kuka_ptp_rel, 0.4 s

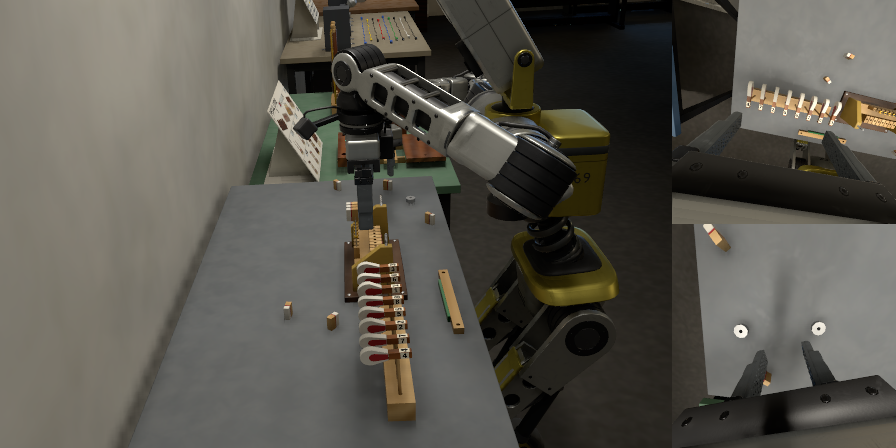R joints 121 104 -119 127 -94 95 92, 278 -412 872, 0 1 -100, 92 39 1, 48. L joints 149 65 -116 111 -57 108 -134, 331 300 1103, 0 0 -100, 0 -100 0, 110. Torso joints 339. Base. Camera 341 1230 1522, 3 -90 -43, -100 -1 -6

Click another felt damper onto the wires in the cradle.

R: PTP_REL {A1 -0.37, A2 8.07, A3 0.01, A4 -11.94, A5 -4.91, A6 -1.16, A7 19.21}
L: PTP_REL {A1 -0.03, A2 0.06, A3 -0.02, A4 0.06, A5 -0.05, A6 -0.04, A7 -0.01}
